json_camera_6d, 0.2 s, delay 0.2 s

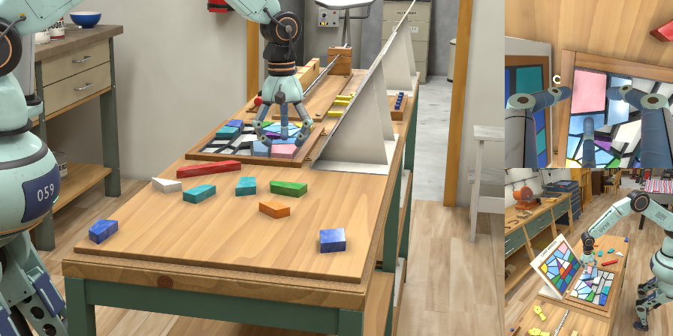R 70 -63 1753, 4 96 28, -82 -13 56, 58, tips 0 -38 143, 32 19 141, -31 18 142. Base. Camera 519, 0 -95 -30
{"arm": {"position": [0.070, -0.063, 1.753], "rotation": [-0.571, 0.254, -0.780, -0.820, -0.132, 0.557], "gripper": 0.058, "thumb": [0.000, -0.038, 0.143], "index": [0.032, 0.019, 0.141], "middle": [-0.031, 0.018, 0.142]}, "base": [0.000, 0.000, 0.000]}

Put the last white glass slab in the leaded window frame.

{"arm": {"position": [0.070, -0.077, 1.749], "rotation": [-0.571, 0.253, -0.781, -0.820, -0.133, 0.557], "gripper": 0.062, "thumb": [0.000, -0.039, 0.143], "index": [0.034, 0.019, 0.142], "middle": [-0.034, 0.020, 0.142]}, "base": [0.000, 0.000, 0.000]}
